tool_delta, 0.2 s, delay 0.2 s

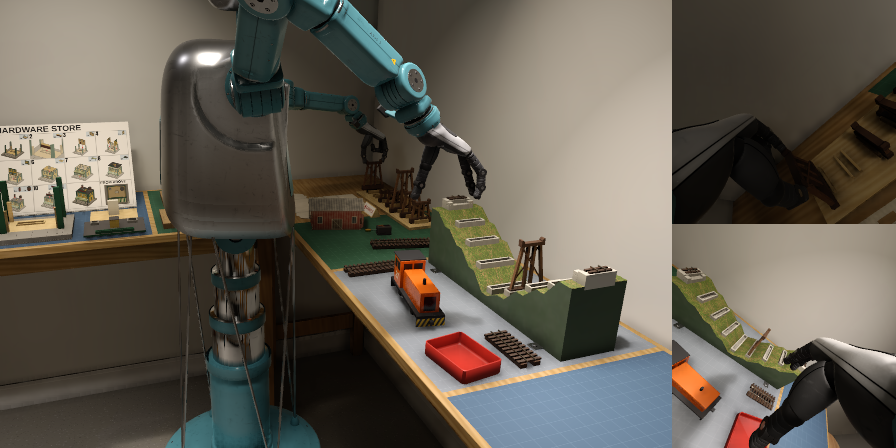R 211 301 1089, 0 100 0, 98 0 22, 96, tips 15 -12 123, 21 106 124, 4 106 125. L 147 472 2137, 0 100 0, -93 0 -36, 37, tips 15 -10 124, 15 -80 125, 6 -43 70. Base. Camera 608, 1 32 95, 100 -2 0

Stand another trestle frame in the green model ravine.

R500500500 L557507432500500500485t500485499i501514498m500500496
